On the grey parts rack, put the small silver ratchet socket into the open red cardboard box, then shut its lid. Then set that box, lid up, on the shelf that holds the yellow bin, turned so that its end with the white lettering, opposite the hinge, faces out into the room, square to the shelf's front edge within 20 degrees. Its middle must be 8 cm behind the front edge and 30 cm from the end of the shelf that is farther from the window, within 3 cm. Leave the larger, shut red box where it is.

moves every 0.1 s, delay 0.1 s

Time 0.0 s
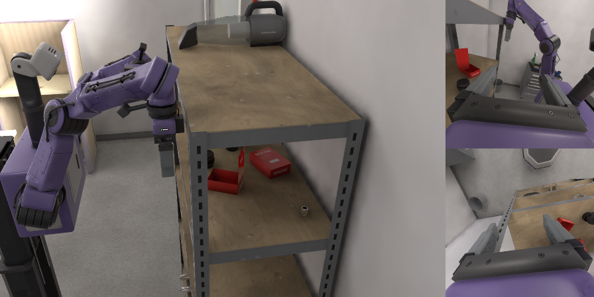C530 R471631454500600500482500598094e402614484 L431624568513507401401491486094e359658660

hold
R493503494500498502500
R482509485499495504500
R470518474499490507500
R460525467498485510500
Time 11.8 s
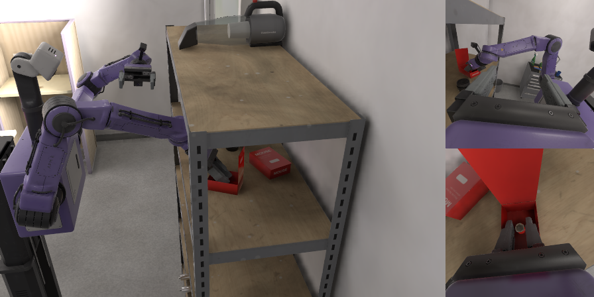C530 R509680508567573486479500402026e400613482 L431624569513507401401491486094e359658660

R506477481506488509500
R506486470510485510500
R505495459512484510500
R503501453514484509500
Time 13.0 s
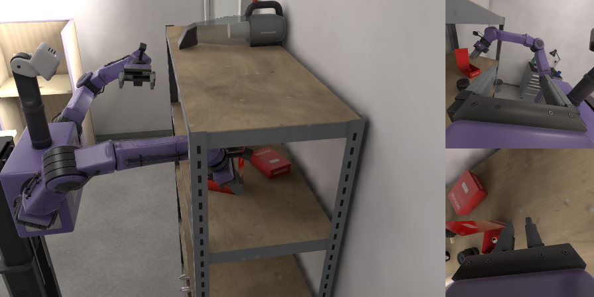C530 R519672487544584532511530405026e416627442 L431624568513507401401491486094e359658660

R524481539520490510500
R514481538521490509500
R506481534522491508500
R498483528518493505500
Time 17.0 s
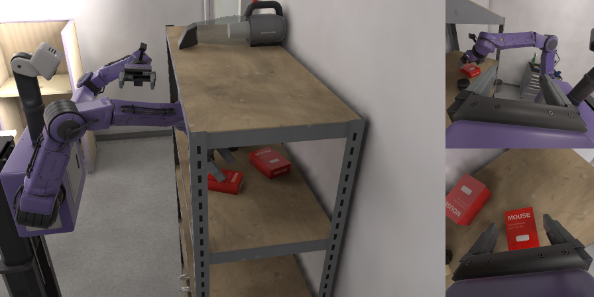C530 R508671508560578482471500404094e404613477 L431624569513507401401491486094e359658660

R488505481
R490507484
R493509489
R497508495 L500500500
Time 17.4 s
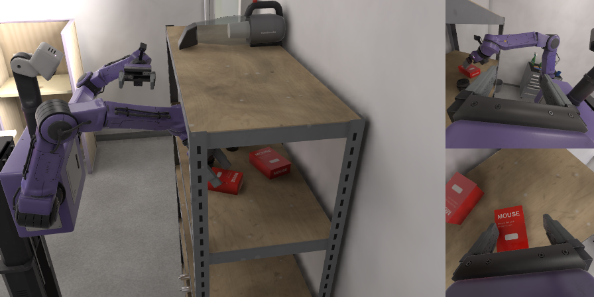C530 R505673502561577482472500404094e401611473 L431624568513507401401491486094e359658660

R499506498
hold
hold
R502496503
R504491507
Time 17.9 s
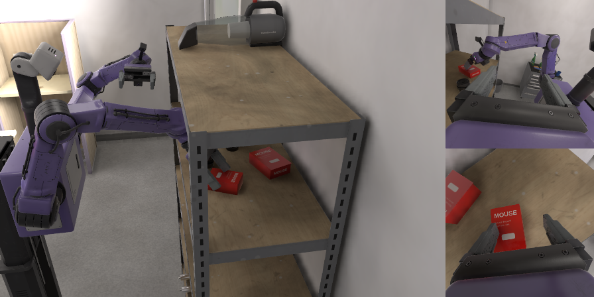C530 R505674502561577482471500404094e400611472 L431624569513507401401491486094e359658660

R509489514
R511493518
R511502517500500501500
R508511513501500502500
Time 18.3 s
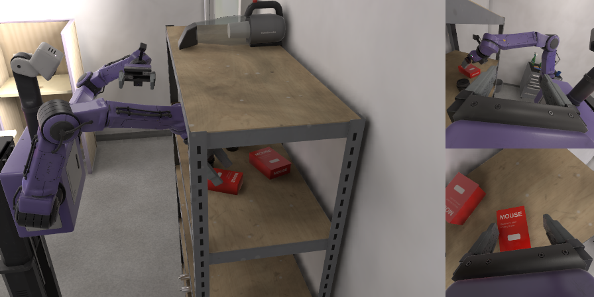C530 R506672504560578482471500404094e402612474 L431624568513507401401491486094e359658660

R505520507501500503500
R502525502501500504500e510506504
R500525500501500504500e508505503
R499522499501500504500
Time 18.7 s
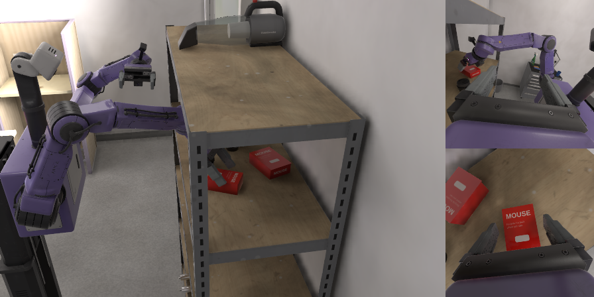C530 R509676508558579482471500404094e406614476 L431624568513507401401491486094e359658660

R499515499
R499508499
hold
R499500500500500500497
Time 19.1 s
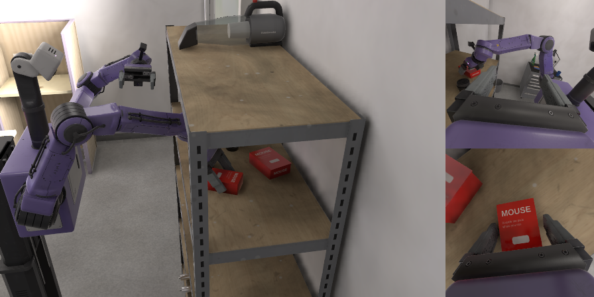C530 R509682508555581483471500404094e408615476 L431624569513507401401491486094e359658660

hold
R500499500500500500497
hold
R500500500500500500497
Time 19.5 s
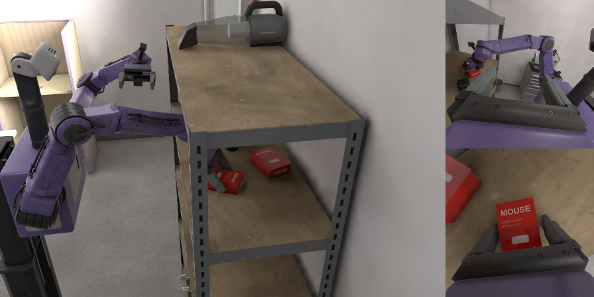C530 R508682508555582483471500404088e408615476 L431624568513507401401491486094e359658660

hold
R500500500500500500497
hold
R500500500500500500497
